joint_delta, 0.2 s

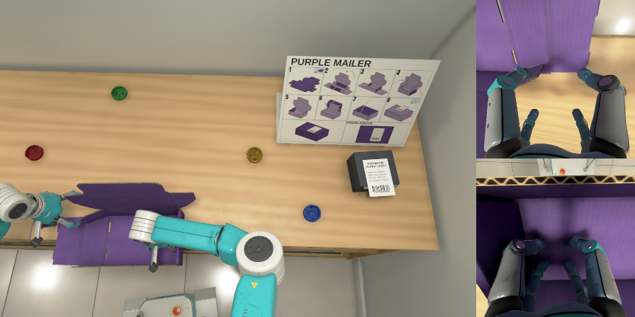R joints 57 33 -79 90 64 -74 34, 417 -133 835, 0 0 -100, 80 60 0, 39, tips 0 -26 123, 25 0 123, 0 26 123, -26 0 123. L joints 47 20 -38 74 47 -90 -11, 523 127 897, 8 -14 -99, -59 79 -17, 88, tips 0 51 123, 50 0 123, 0 -51 123, -50 0 123. Torso joints 551. Base. Camera 275 -328 1845, 33 -5 -94, -14 -99 1

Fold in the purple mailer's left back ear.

R495497496491497505497504t500500499i503500502m500503501r499500500 L456498484533476517525503t500502500i502500500m500498500r498500500 B500500500
